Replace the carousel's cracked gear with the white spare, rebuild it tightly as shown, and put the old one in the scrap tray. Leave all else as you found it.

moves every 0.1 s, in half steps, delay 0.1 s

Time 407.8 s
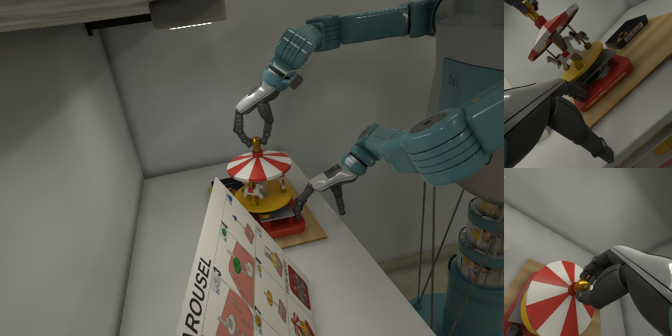C527 R493578437500600499403500524019t514529624i524563625m506563624e547530499 L528629430484599497598517514096t515512623i524394624m506393625e564562365

R500500500503564500500i499496499m500498499
R499500501501524499500
Re500492494
Lm500505502
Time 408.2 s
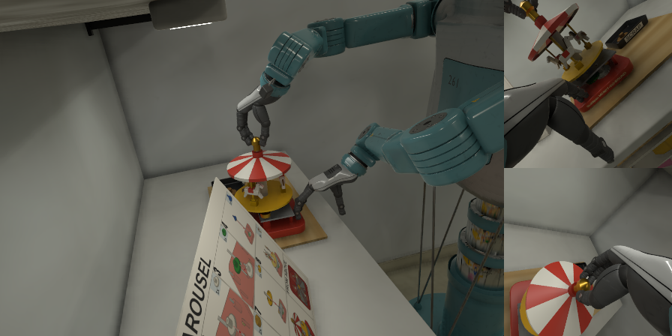C527 R493578437499600500426499567019t513529624i524563625m506563624e546531485 L528629430484599498598516514096t515512623i524394624m507393625e564561365

hold
Rt503509498i499497499
Rt501502500i500499500m500499500
R497500500500490500500t500499500i500501500m500501500
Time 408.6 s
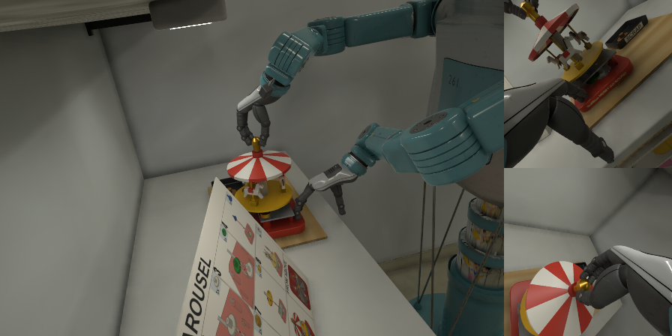C527 R493578437499600500426499567019t514529624i524563625m506563624e546530485 L528629430484599498598517514096t515512623i524394624m507394626e564561365

R497500500500450500500t500499500i500501500m500502500
R499500501500408497500t500499500i500502500m500503500
R500502503500388497500t500498500i500503500m500503500e511496606
R500502503499386499500t500497500i500504500m500503500 Lm499504500
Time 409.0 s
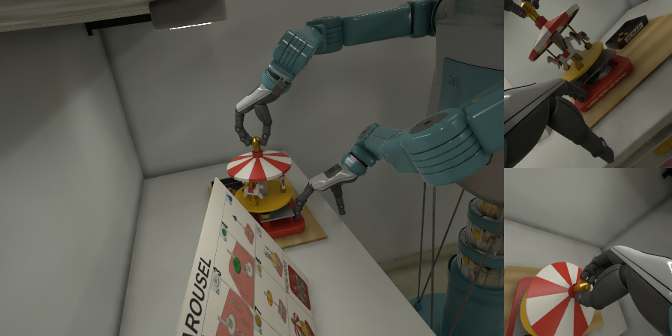C527 R493577437499600501408499538023t514526624i524564625m506565624e546530495 L528629430483599498598517514096t515512623i524394624m507394626e564561365

R500500500499386499500t500497499
R500500500499386499500t501498500i500503500m500502500e518500562
R500500500499396499500m500502501 Lm500504501
R499500501497406500500
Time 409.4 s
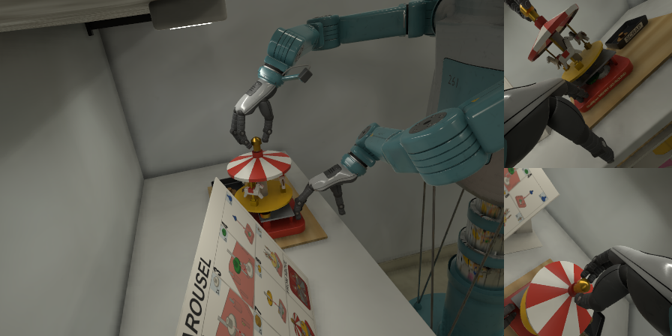C527 R493578437500600501409500457030t514523624i524568625m506568624e550530512 L528629430484599498598517514096t515512623i524394624m506394625e564561365

R497500500497410500500t501500500i500501500
R497500500499412499500m500501500
R499500499499412499500
R499502499500414500500
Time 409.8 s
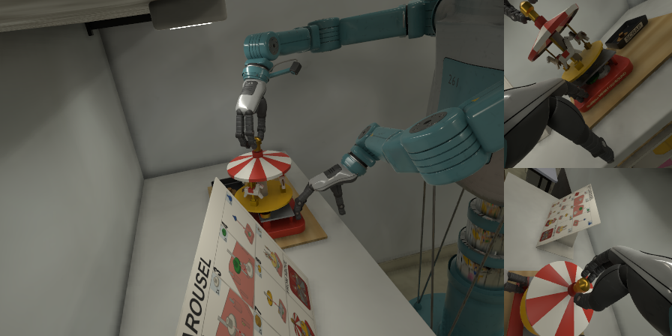C527 R493577438500600500455500411032t515523624i524570625m506570625e550533512 L528629430484599497598516514096t515512623i524394624m506394625e564561365

R499502499500414500500
R500500500500424500500
R500498500499456501500
R500500500
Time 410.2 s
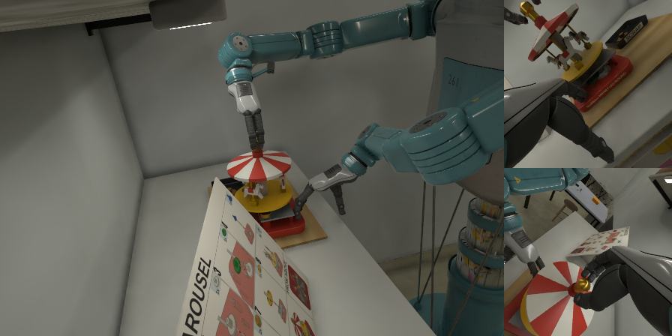C527 R493578437501600499514499401032t515523624i524570625m506570625e547534496 L528629430484599498598517514096t515512623i524394624m506394625e564561365

hold
hold
Rt500503500i500497500m500497500
Rt500509500i500491500m500491500
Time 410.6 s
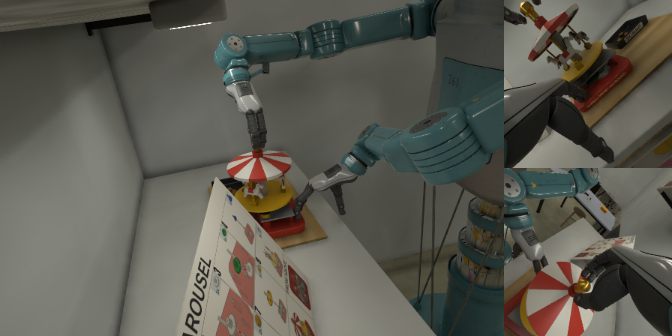C527 R493577437500600499520499402032t515523624i524570625m506570625e546534493 L528629430484599497598517514096t515512623i524394624m506394625e564561365

Rt500511500i500489500m500489500
R499500501500508500500t500511500i500490500m500490500
R499500501503536500500t501502499i499500499m500500499e506500554
R497502503503566500500t501507497i499499498m500499497
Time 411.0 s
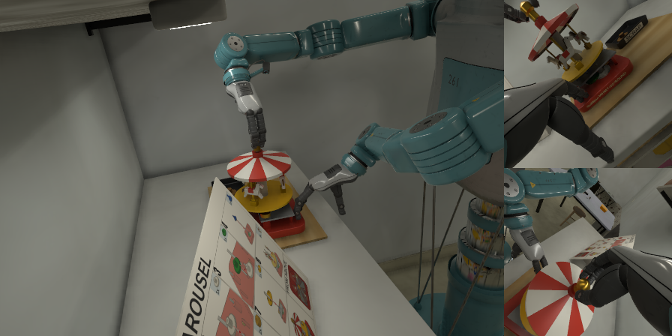C527 R493577437500600499519499402020t515529625i524563626m506563626e546534494 L528629430484599498598517514096t515512623i524394624m506394625e564561365

R500502503500582500500t502511496i498497498m500497497
R500500500497586500500t501509497
R499500499497588500500t501509497i499493498m500494498e516474555
R499500499499588501500 Lm500505501
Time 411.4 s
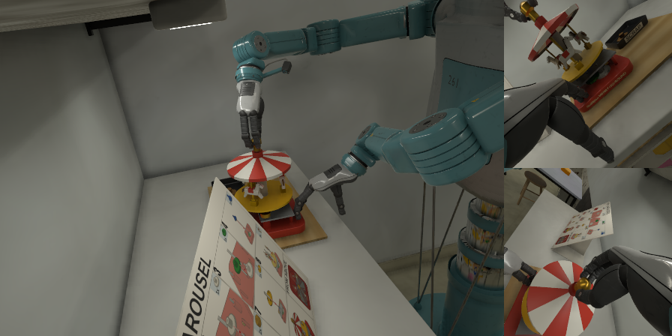C527 R493578438500600501472501404019t515530624i524565625m507565625e550533510 L528629430484599498598517514096t515512623i524394624m506393625e564561365

R500500500499588501500t501510498e504484513
R500500500499590501500
R497500500500598500500
R497500500500606500500
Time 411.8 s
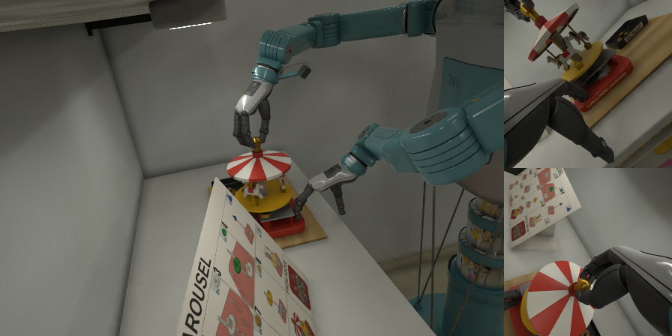C527 R493578437500600500420500439019t515530624i524564625m507564625e550529514 L528629430484599498598516514096t515512623i524394624m506394625e564561365

R497500500499610501500e481492428
R497500500499614501500 Lm500505502
R497500500500614500500
R497500500501608501500e493502395
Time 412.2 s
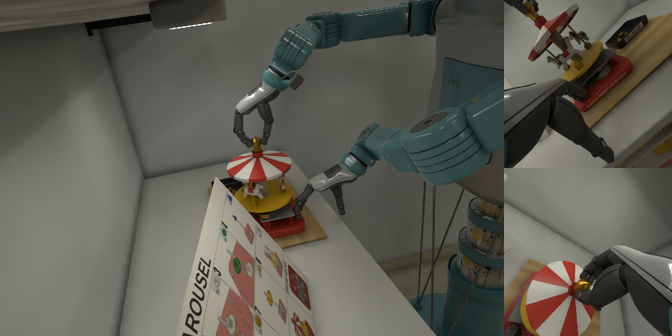C527 R493578437500600500402500522019t515529624i524563625m507563624e547528500 L528629430484599497598517514096t515512623i524394624m506394625e564561365

R499500501501568501500t502512497i499496499m499496499 Lm500505501
R499500501501526501500
hold
hold
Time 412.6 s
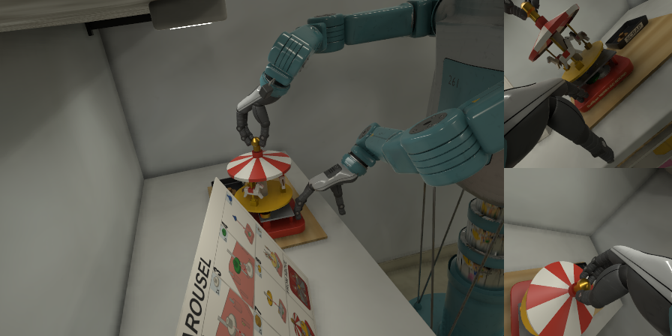C527 R493578437499600500426499567019t514529624i524563625m506563625e546529485 L528629430483599498598517514096t515512623i524394624m507394626e564561365

Rt502509498i499497499m500497499
R497500503500492497500t501503500i500499500m500499500 Lm500504500
R497500503500452497500t500499500i500501500m500501500
R499500501499410499500t500499500i500501500m500502500
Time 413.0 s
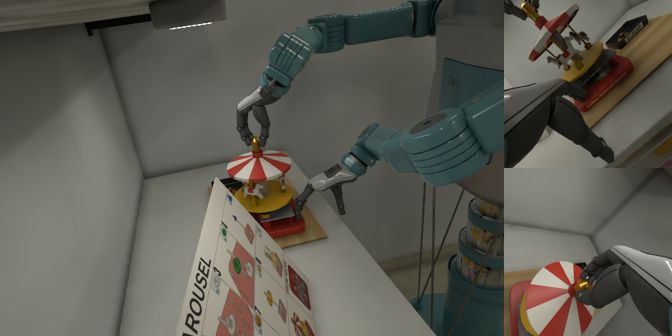C527 R493578437499600501425499566020t514528625i524563625m506563625e546528486 L528629430484599498598517514096t515512623i524394624m507394626e564561365

R499502501499390499500t499499500i500502500m500502500e511494606
R499502501499386499500t499499500i500503500m500503500
R500500500499386499500t499496499i500505500m500505500
R500500500499388499500t500496499e521504570
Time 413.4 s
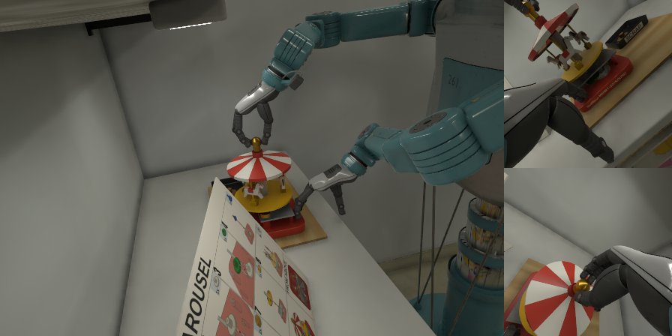C527 R493578437500600501400500501025t514526625i524565625m506566625e548528504 L528629430484599498598516514096t515512623i524394624m506394625e564561365

R500500500497396500500t501498499i500503500e515496545
R500500500497404500500t501500500
R499498499497410500500
R497500500497412500500
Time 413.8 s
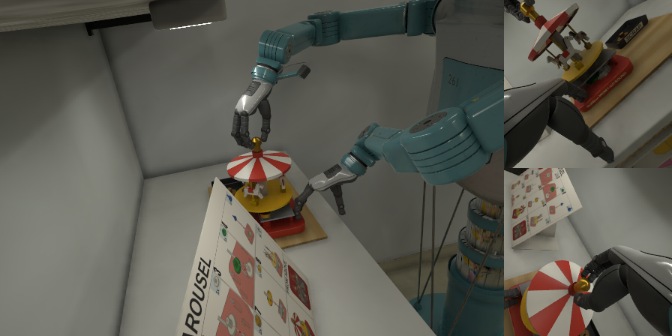C527 R493578438500600501427500432032t515523624i524570625m506570625e551528514 L528629430484599498598516514096t515512623i524394624m507394625e564561365

R497500500497412500500
R497500500500412500500
R499500499500414500500 Lm500504502
R500500497500420500500
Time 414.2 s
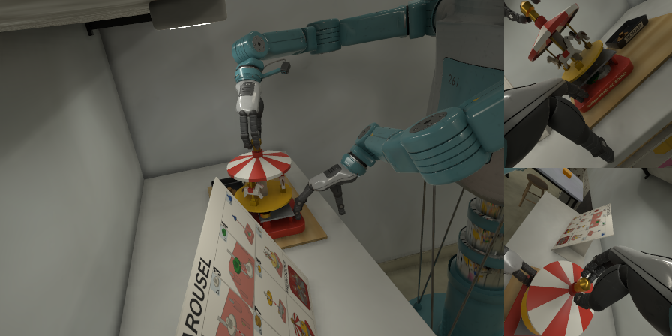C527 R492578438500600500482500402031t515523624i524570625m506570625e549533507 L528629430484599497598517514096t515512623i524394624m506394625e564561365

R501502499500448500500
hold
Lm499504501
hold
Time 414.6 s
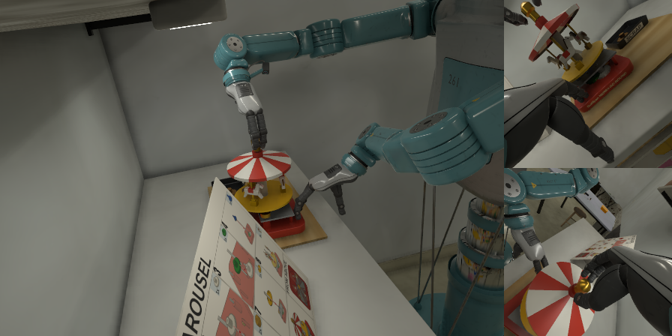C527 R493578437501600499520499402031t515523624i524570625m506570625e546533493 L528629430483599498598517514096t515512623i524394624m507394626e564561365

Rt500502500i499498500m501498500
Rt500508500i499493500m501492500 Lm500504500
R499498501t500512500i500489500m500488500
R499498501500502500500t500511500i500489500m500490500
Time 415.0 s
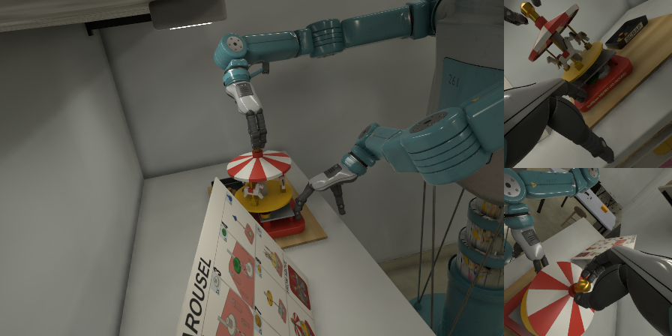C527 R493578437500600500520499402027t515526624i524567625m507567625e546533493 L528629430483599498598517514096t515512623i524394624m506394626e564561365

R499500501500508500500t501501499i500501500m500500499
R497502503500536500500t501506497i499501498m500499497
R497502503501566501500t501511496i498498498m499496497
R499500501500582500500t501509497m499496498
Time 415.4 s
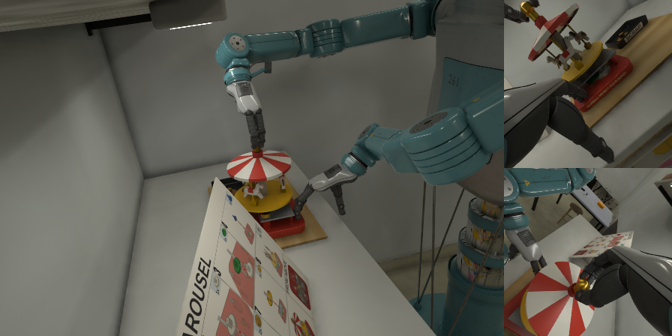C527 R492577437500600500509500400021t515529624i524565626m507564625e547534498 L528629430484599498598516514096t515512623i524394624m506394625e564561365

R500500500499586501500t501509498i499493499m499494498e518486573
R500500500499588501500m500494498
R500500500497586500500
R500500500497588500500i499494498
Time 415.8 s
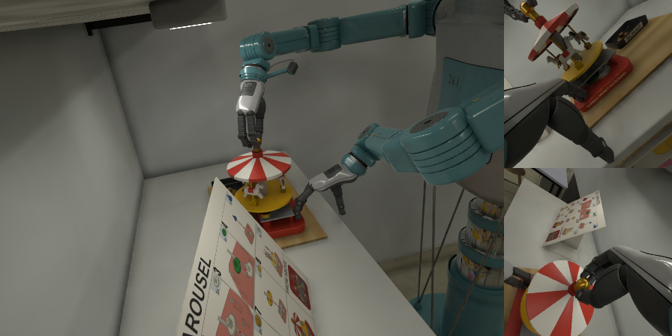C527 R493578438499600501450500413019t515530624i524565625m506563625e550531513 L528629430484599498598516514096t515512623i524394624m506393625e564561365

R499500499500590500500
R499500499500598500500 Lm500505502
R499500499499606501500
R499500499499610501500
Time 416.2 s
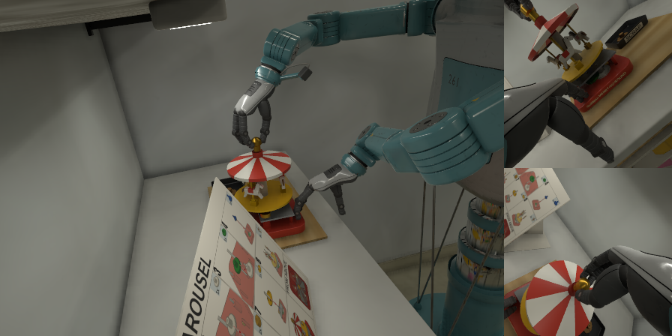C527 R493578438500600501411500454019t515530624i524564625m506563625e550528512 L528629430484599498598516514096t515512623i524394624m506393625e564561365

R497500500500614500500
R496500499500616500500t501511497m500497499
R497500500501608501500e492500391 Lm500505501
R499500499503568500500
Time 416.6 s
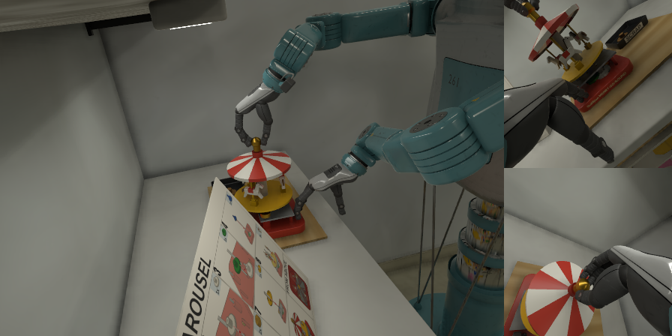C527 R493578437500600499409500542019t514529624i524563625m506562625e546529494 L528629430484599497598517514096t515512623i524394624m506393626e564561365

R499500501501526499500
R499500501500506500500t504512497i499497499
Lm500505500
hold
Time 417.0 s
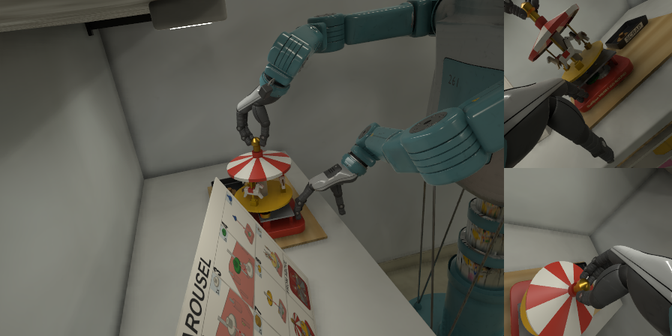C527 R493578437499600500426499567019t513529624i524563625m506563625e546528485 L528629430483599497598517514096t515512623i524394624m506394626e564561365

Rt503509498m500497499
Rt501503500i500499500m500499500
R496500501500492497500t500499500i500501500m500501500
R496500501500452497500t500499500m500502500
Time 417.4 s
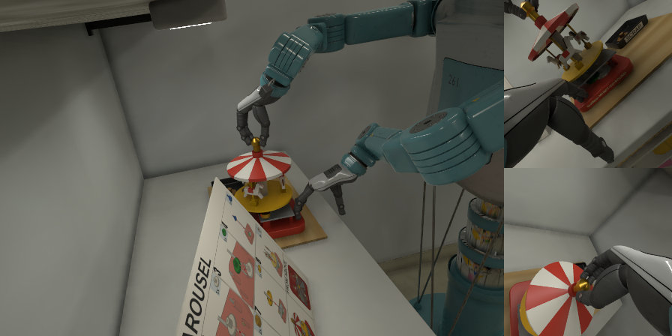C527 R493578437499600501426499567020t513528624i524564625m506563625e546528485 L528629430484599498598516514096t515512623i524394624m507394625e564561365

R499502501499410499500t500499500i500502500m500502500
R500502503499390499500t500499500i500503500m500503500e511496609
R500502503500386497500t500497499i500504500m500504500 Lm499504502
R500500500500386500500
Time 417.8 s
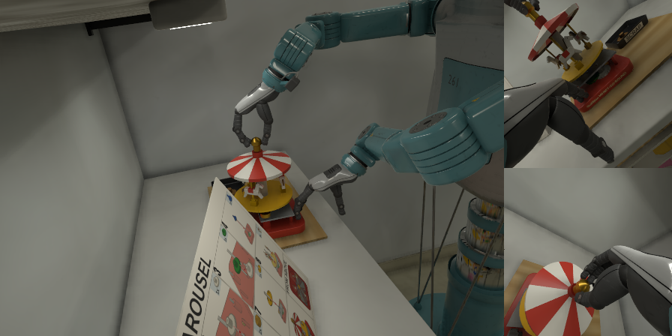C527 R492578438499600500401499511026t513525625i523566625m506566625e547528500 L528629430484599497598517514096t515512623i524394624m506394625e564561365

R501500499499388499500m500503500e521504570
R501502501499396499500t501499500i500501500m500502500e515496545
R499500501497406500500i500501500
R497498500497410500500m500501500
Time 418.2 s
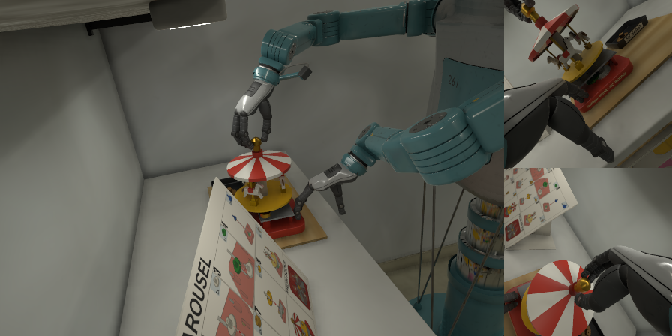C527 R493578437500600501417500445031t514523624i523569625m506569625e550528514 L528629430484599498598517514096t515512623i524394624m506394626e564561365

R497500500499412499500i500501500 L501506499
R497500500499412499500t501501500
R497500500499414499500 Lm500504500
R499500499500414500500
